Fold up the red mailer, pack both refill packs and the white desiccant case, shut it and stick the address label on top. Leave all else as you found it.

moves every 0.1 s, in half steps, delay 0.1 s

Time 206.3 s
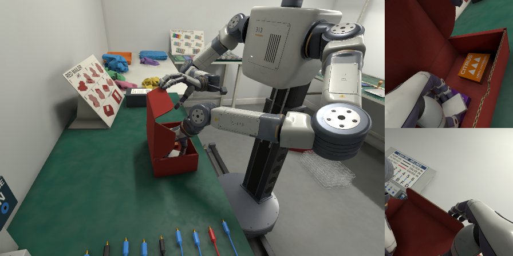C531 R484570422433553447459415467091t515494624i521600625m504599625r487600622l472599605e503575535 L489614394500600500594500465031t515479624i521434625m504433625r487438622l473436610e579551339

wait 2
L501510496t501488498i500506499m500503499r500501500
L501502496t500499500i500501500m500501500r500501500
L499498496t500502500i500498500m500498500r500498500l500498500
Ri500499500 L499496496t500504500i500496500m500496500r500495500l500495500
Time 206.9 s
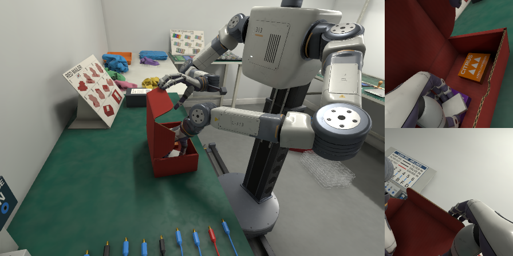C531 R484570421433553447459415467091t515494624i521600625m504599625r487600622l472599605e503575535 L489614394500600500594500465032t515480624i521434625m504433625r487438622l473436610e579551339

Lt500509499i500487500m500488500r500487500l500488500
Lt500507500i500488500m500489500r500483500l500485500
L500498500t500503500l500487499
Ri500499500 L500498500t500499500r500494500
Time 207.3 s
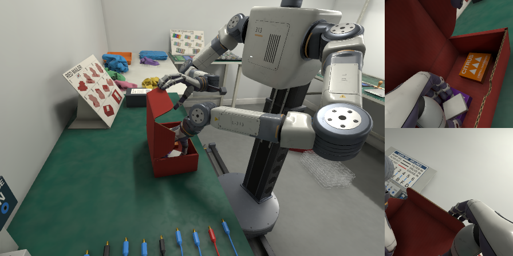C531 R484570421433553447459415467090t515494624i521600625m504599625r487600622l472599605e502575535 L489614393500600500594500465053t515489624i521421625m504421625r487422622l473422610e579550339

hold
Ll500499500
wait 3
Rt500513500i500499500m500488500r500489500l501483505 L501474504500504500500t501495500i500502500m500501500r500504500l500504500
L506446507500508500500t502481498i499509500m500504500
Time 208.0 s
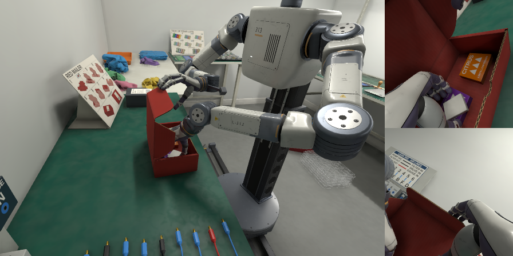C531 R484570421433553447459415467090t515494624i521599625m504599625r487600622l472599605e502575535 L489613393500600500594500465053t515487624i521420625m504420625r487419622l473417609e579550339

Rt500511500m500499500r500490499l500487503 L535426501t501493500i499503500m500501500
R499500506500500498500t500511500m500506500r500489499l500494500 L573428486502498500500t501480496i499512499m500507499e559458461
R496496528503496487500t500504500i500496501m500498500r501500500l500504500 L598444450508492498500t499508501i500498500m500501500e601452449
R491492553507492474500t500516499i500489502m500491500r500502500l500509500 L602460416514488497500
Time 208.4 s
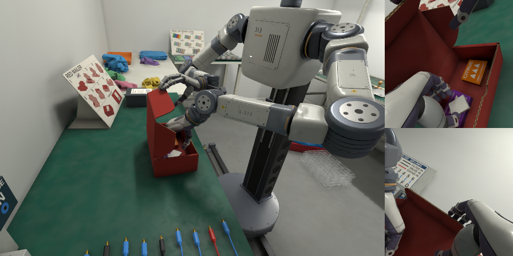C531 R483570422434554447458416467070t515511625i521598625m504595626r487585621l473581609e502574537 L498600392500600501593500463027t516469622i520430625m504425624r487423622l473421609e589542331

R483488582510488461500t502530494i500480501m500485499r500502500l500507500 L589474384521488495500i501494501
R476490597512486452500t503540487i500475499m500484498r500494500l500501500 L570476370527488494500
R465498602515484448500t503528489m500489498 L517456369531488493500
R451510595517484447500t502516493i499479494m500485497r500494500l500491500 L464436381531488493500
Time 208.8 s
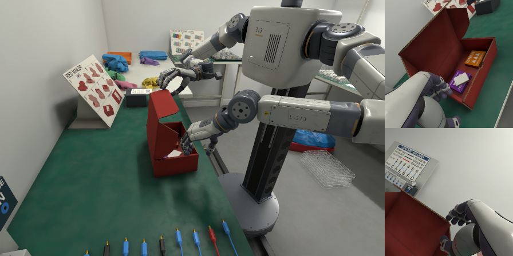C531 R481569437455572447441432457014t518546616i521574626m504577624r488584622l472589609e500553559 L514594371502599515596502471044t515483624i521424625m504423625r487423622l473421609e612534326

R439516579515484448500t497467510i500505500m500501502r500494500l500493500 L422422406530490496500
R433518560513486448500m500504502e512382555 L410428434527490494500
R433510523512488450500l500497500 L412444470523492495500
R435504484511488455500l500498500 L420462499520492496500
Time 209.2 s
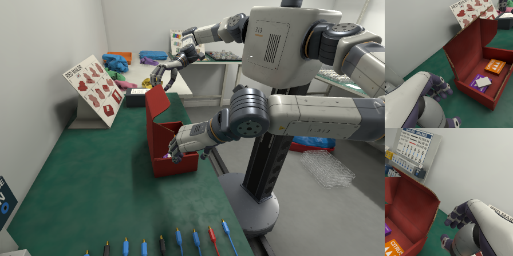C531 R471573452488587452427459445037t515523624i521574625m504575625r488578622l473581609e502530571 L500580355504594534598504478044t515483624i521424626m504423625r487423622l473421609e601533327

R440502452511488457500 L425476521516494497500
R436502434511488455500 L420476528516492497500
R436502422513486454500 L413474533516492499500e419496522
R461502414509488465500 L429482550512494499500
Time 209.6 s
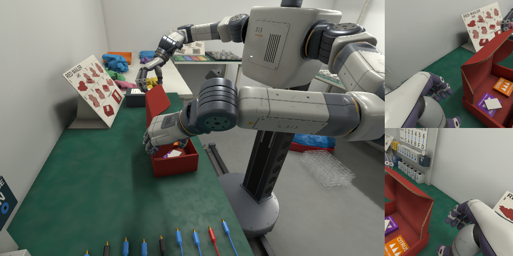C531 R459573443518589458423486437044t515517624i521576626m504576625r488577622l473579609e489532556 L485574359504589545598504483044t515483624i521424626m504423625r487423622l473421609e586534330

R496502415 L453494568
R525506427 L479506574
R534508439 L495508569
R537518465499502504500 L511518551498500502500
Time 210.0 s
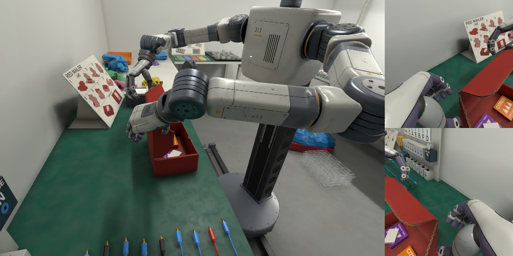C531 R459574428530588462425497433044t515517624i521576626m504576625r488577622l473579609e482536542 L476573371504587548599504485045t515483624i521424626m504423625r487423622l473421609e579534333

R540526485497502507500 L524526536499500506500
R544536503495500515500 L535534521495500515500
R545538509493500524500e520522526 L542538515493500524500
R548542512490500531500 L546542514490500531500t501499501
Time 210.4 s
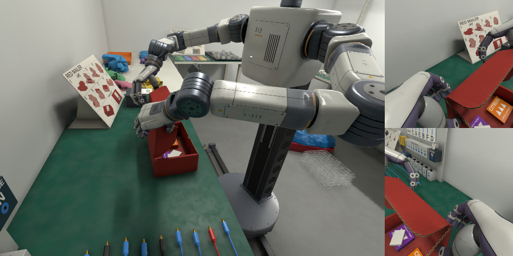C531 R465578425525588461425492434045t514517624i521576626m504576625r488577622l473579609e483539542 L479577377500588547599508485045t514483624i521424626m504423625r487423622l473421609e583536332

R546542513490500531500 L546544513492500530500
R541542511493500522500t502501500 L542544513495500524500
R535538509495500513500 L535540511497500515500t502498500e540512495
R520526506 L522528507i499502499
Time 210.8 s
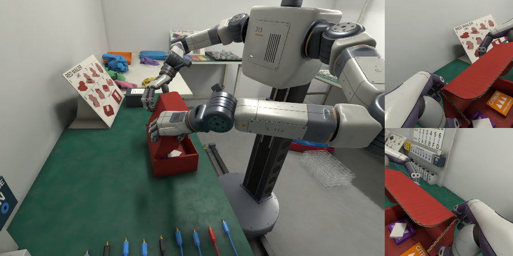C531 R474586427508589455429474435045t514517624i521577626m504576625r488577622l473579609e490547548 L488586380482589542595527484046t514483625i521422626m504423625r487423622l473421609e598541329

R509514502 Lt502498499
Li499503500
Rt502502500i500497499 Li500504500
hold
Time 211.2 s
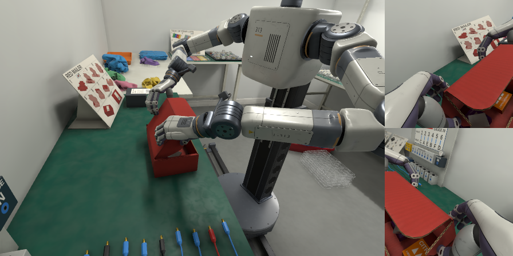C531 R475589428506589455429472435046t515517624i521578626m504576625r488577622l473579609e490549549 L490588381480589542594529484045t515482624i521421625m504423625r487423622l473421609e599541329

R497494507502502500500 L498506498495498503500i500505500
R491476523506504499500i500497500 L489516494486496511500t501499500
R496448536514512497500i500496500 L484524491480494521500
R517420539527524494500i500499500 L480530492475492526500i500504500
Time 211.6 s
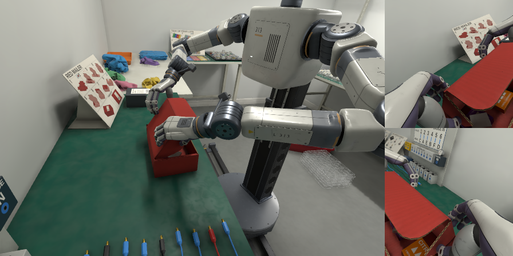C531 R474586430506590457428474436043t516518624i521575625m504576625r488577622l473579609e490545551 L488590380476590537593532484044t516482624i521423625m504423625r487423622l473421609e599542329

R540412526537534490500t499499500i500501500e457462446 L482532494475492526500
R551420499545540488500 L482532494478494521500
R547444463547542490500 L489536494485496516500
R541474424547540490500 L491538496
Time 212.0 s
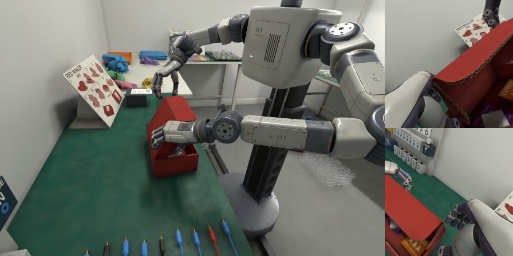C531 R480573435504596474416490447043t516518624i521575625m504576625r488577622l473579609e484540542 L485594378462589524589543482044t516482624i521424626m504423625r487423622l473421609e600548331

R533504407539534491500e468498288 L497534497
R529524416530526498500e486486335 Li500505499
R522536440518518506500t508504500r500497500l500497500e496482390 L503520503t499502500
R513542464504512518500t514515501i500496500m500498500r500494500l500494500e501490438 Lt499504501i500505499
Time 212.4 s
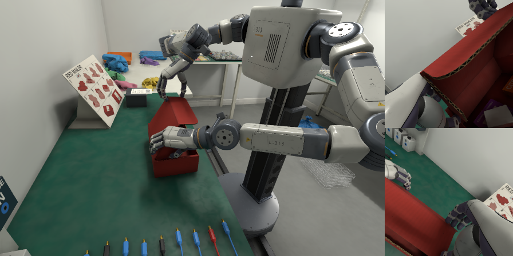C531 R488572422506600501405506469054t498508622i521576625m504576625r488577622l473579609e475538502 L484598376458588521587546482041t515479624i521423625m504423625r487423622l473421609e600551333

R506540480491506526500t519531499i500489499m500495499e504508472 Lt500505501
R504532489487502534500t516541493i500484497m500492498r500501500l500502500
R503530497488502537500t506525494i500490498m500495499r500499500l500499500 Lt501507502
R499538496488500537500t503513497i500491498m500494499r500494500l500494500 Lt501509502
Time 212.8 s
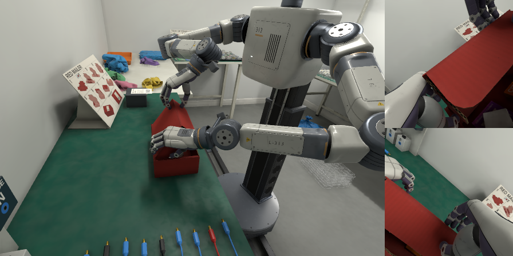C531 R489578419488599497405487472023t513531622i521569624m504570624r488573622l473576610e476540498 L484598377458588521587546482039t514478623i521425625m504423625r487423622l473421609e600552333

R493552495490500531500t501503500i500494499m500497500r500492500l500492500 Lt502510502
R480562492t501498501i500498501m500500501 Lt502511501
R479564490498500511500t502497501i500502501e508522500 Lt502512501
R489560494497500515500t502500501e509522494 Lt501512501i500498501
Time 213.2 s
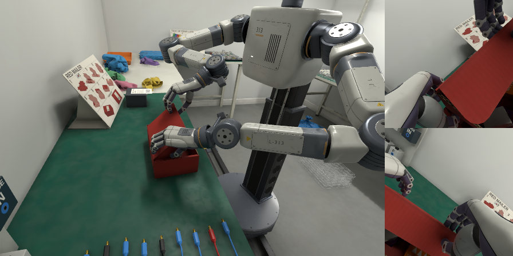C531 R488586418471595492409470473025t512527623i521566624m504568624r488566622l473568610e478544498 L484599378458589520587545481039t516480625i521427625m504423625r487423622l473421609e600553334

R504548499493500524500t502502500m500501500e511524485 Li500497501
R515538503490500529500t502503500i500501501r500499500
R517530504490500529500t502502500i500501501 Li500498500
R519526504491500524500t502501500i500501500 Lt499504499i500499500
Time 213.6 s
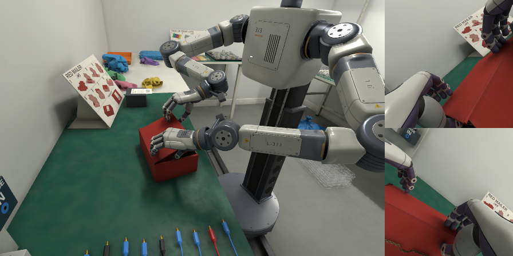C531 R488593418456589488415455474030t512524624i521568625m504570625r488567622l473568610e480549494 L484600378458589520587545481047t516486626i521425626m504423625r487423622l473421609e600554334

R524520505496500511500t502499500 Lt498503499
R526510505502500491500m500499500 Lt498502499
R524500505509500474500t502499500m500499500r500497499e500500508 Lt497501499
R517496504510500463500t501494500i500507500m500505500r500506499l500511500e495492515 Lt497500499
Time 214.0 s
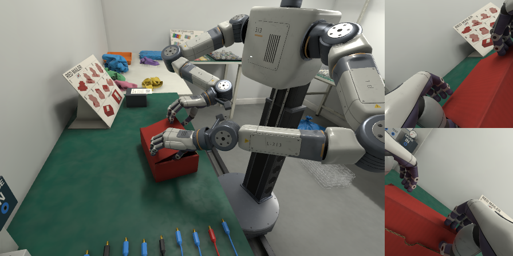C531 R491595419451586486418449476032t514524624i521570625m504572625r487569623l473568610e481551493 L484600378458589520587545482049t517487625i521424626m504423625r487423622l473421609e600554334

R513494505512500461500i500508500m500506500r500508499 Lt497499500
R511492504512500461500i500508500m499505500r500510499 Lt496498500
R511496504512500463500i500502500r500504500 Lt496497500
R513512503509500467500i500499501
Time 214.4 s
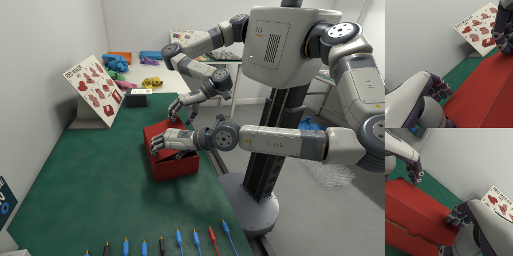C531 R495594420476597493407475472047t515518624i521579625m504581626r487578621l473578610e480550497 L484600378458589520587545482048t517486624i521424626m504423625r487423622l473421609e600554334

R513528503507500474500i500497500m500495499r500499500 Lt496496500
R513542503504500483500m500492500r500499500 Lt496497500
R511550504506500489500i500494500m500490500 Lt496497500
R511554504506500490500m501487500e507518505
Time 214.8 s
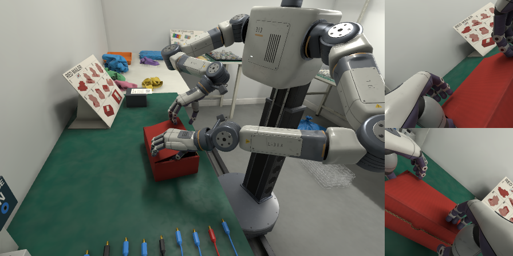C531 R497595421488599496405487473051t515518624i521581625m503585625r487577622l473579610e481551499 L485601378458589520587545482044t516483624i521424626m504423625r487423622l473421609e601554334

R509556504506498489500i501492500m501486500e506514507 Lt496499500
Ri501491500m501484499
Ri501490500m501482499 Lt497501500
Rm501482499 Lt497502501
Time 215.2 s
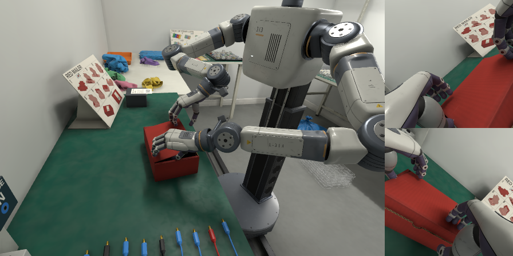C531 R497596421486599495405485473050t515518624i521580625m503584625r487577622l473579610e480551499 L485601378457588521587546481042t514480623i521424626m504423625r487423622l473421609e601554334

R509550504509498484500i501490500m501481499
Rm501480499 Lt498503501
Ri500490499m501479498
Rm501479498
Rm501479498 Lt498504502
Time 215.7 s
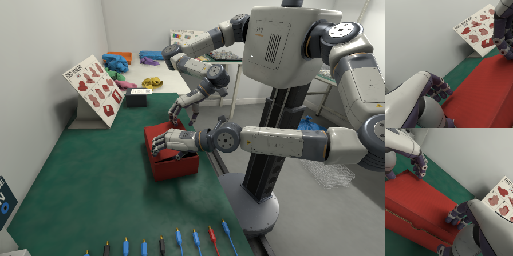C531 R497596420486599495405485473047t515518624i521577625m504581625r487577622l473579610e480551498 L485601378457588521587546481043t515481623i521424626m504423625r487423622l473421609e601554334

Rm501479498
R513548505i500492500m501478497
R509538502 Lt497505502
R504526501m501478497
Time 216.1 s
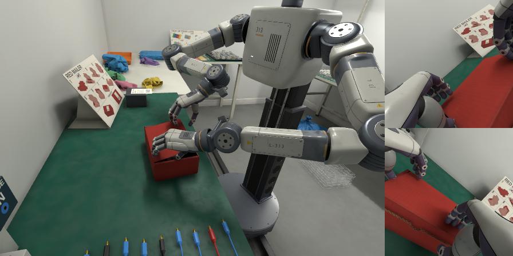C531 R496596420486599496405486473044t515518624i521575625m504578625r487577622l473579610e480551498 L485601378457588521586546481042t515480624i521424626m504423625r487423622l473421609e601553334

R500516498 L492498500t497506501
R500506498m502480497 L496498501
R502498498i501497500 L498500500
R504494499i501500500 L502500502
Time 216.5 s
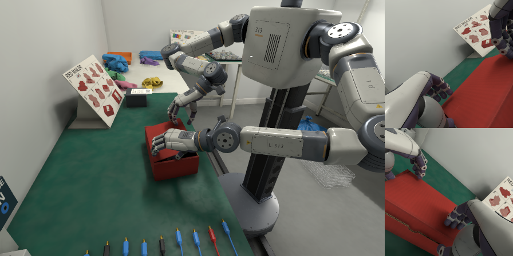C531 R495595420491600498405490472036t515518624i521569625m505569625r487577622l473579610e480550499 L485600378457588521587546481043t516482624i521424626m504423625r487423622l473421609e601554334

R502494500i500506500m500490497 L504498499
R498494500i499507500m500497498 L505494497
L508490492
Rm499503501 L512486487t496504500
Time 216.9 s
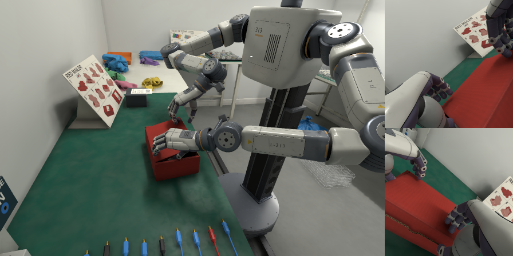C531 R495593420493600498404493472035t515518624i521576625m506560622r487577622l473579610e479549499 L486599378458588521587546482045t516483625i521424626m504423625r487423622l473421609e602553333

Rm499507502 L512482481
Rm499510503 L513480475
Rm499513503 L510480471t495502500
Rm499512503 L509482474t495501499
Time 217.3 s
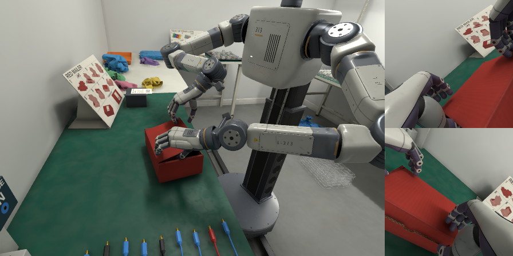C531 R496593420493600498404493472040t515518624i521576625m504569624r487577622l473579610e479549499 L488596374458588520587546482047t515485625i521424626m504423625r487423622l473421609e605549331

R500504500m499510502 L504488483t496500499
Rm499507501 L502494491
Rm499504501 Lt498499500
Rm500499500 Lt499498500
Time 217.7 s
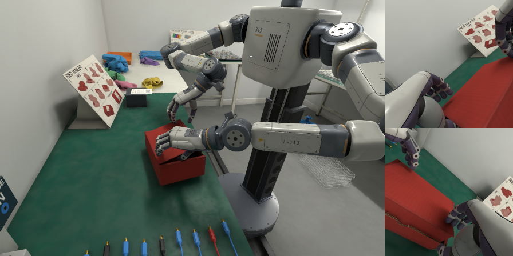C531 R496593420493600498404493472046t515518624i521577625m503579626r487577622l473579610e479549499 L489595372458588520587545482047t513485624i521424626m504423625r487423622l473421609e606546330

Rm501497499
Rm501497499 L498502502t499498500
L495508507t499497500
L491514514t500497500
L488518521t502497500
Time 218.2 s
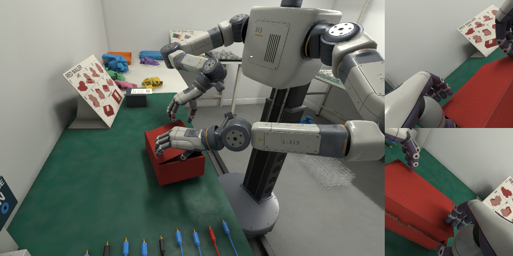C531 R496593420493600498404493472045t515518624i521577625m504577625r487577622l473579610e479549499 L489595372458589520587545482046t512484624i521424626m504423625r487423622l473421609e605547330

R496500499503496495500 L485520526t503498500
R491496496506486489500 L485522526t503499500
R487494495510476481500e486472521 L487520523t502499500
R484492493513468477500 L491516514t501499499
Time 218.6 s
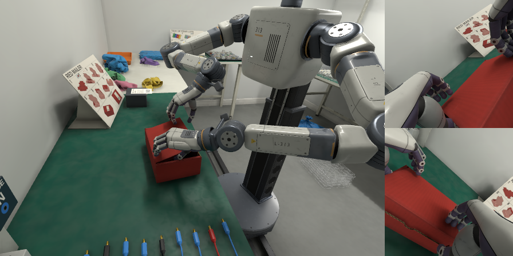C531 R495593419498600501406498466044t515518624i521576625m504577625r487577622l473579610e478547501 L486599376458589520587545481044t515482624i521424626m504423625r487423622l473421609e602553333

R484490491513466475500 L495508507
R482490492513466475500 L499508504
R482492492513466475500 Lt501501500
R479494490515464474500
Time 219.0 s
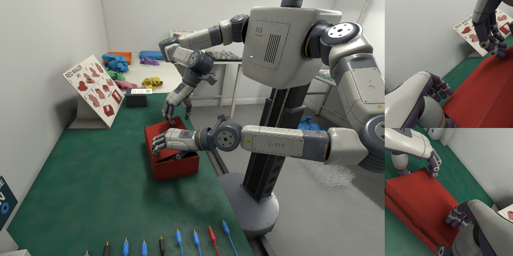C531 R492591418513599511417517447044t515518624i521576625m504577625r487577622l473579610e476542505 L485600378458589520587545482043t514481623i521424626m504423625r487423622l473421609e601554334

R473500477512472479500
R462510459508484488500 Lt502502501
R455518444
R450520439500500500500e505498450
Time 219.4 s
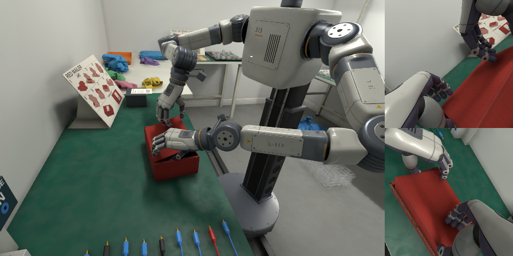C531 R487592414522595521429530436044t515518624i521576625m504577625r487577622l473579610e476540500 L485600378458589520587545481043t514482624i521424626m504423625r487423622l473421609e601554334

R449522437498502500500 Lt503502501
R450522439498504500500
R455522444
R461518451498502502500
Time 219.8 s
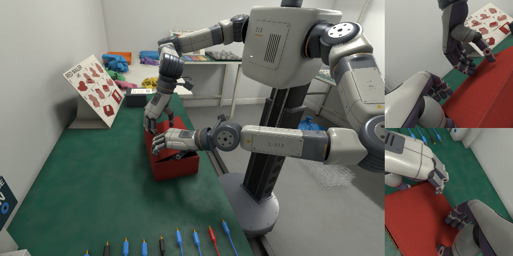C531 R478596402523595521429531437044t515518624i521576625m504577625r487577622l473579610e478541490 L485600378458589520587545481043t515482624i521424626m504423625r487423622l473421609e601554334

R472512465498502502500
R484506483
hold
hold
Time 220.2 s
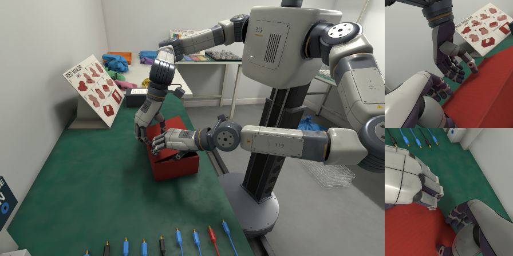C531 R473598396522595520428530438044t515518624i521576625m504577625r487577622l473579610e479541485 L485600378458589520587545481043t515482624i521424626m504423625r487423622l473421609e601554334

Lt502503501
hold
hold
R502500502 Lt502503500
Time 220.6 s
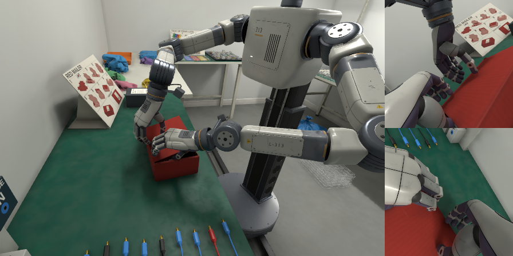C531 R473598396522596520427530438044t515518624i521576625m504577625r487577622l473579610e479541485 L485600378458589520587545481044t515482625i521424626m504423625r487423622l473421609e601554334

hold
hold
hold
R502504502502500498500
R504508501503500495500
